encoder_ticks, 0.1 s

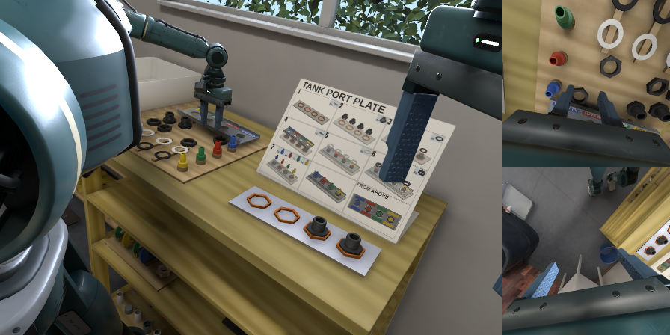R joints -17 132 36 106 -49 89 -144, 383 -291 1226, 0 0 -100, 0 100 0, 110. L joints 69 95 -84 93 91 -75 42, 336 570 944, 1 1 -100, -69 73 0, 45. Torso joints 450. Base. Camera 198 -449 1341, 24 85 -46, 97 -20 13
1849,3546,2453,3257,1491,3063,404,110,2830,3127,1096,3108,3078,1200,2524,45,450,0,0,2048

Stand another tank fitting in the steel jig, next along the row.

1849,3547,2453,3257,1491,3062,404,110,2816,3152,1095,3023,3110,1207,2405,45,450,0,0,2048
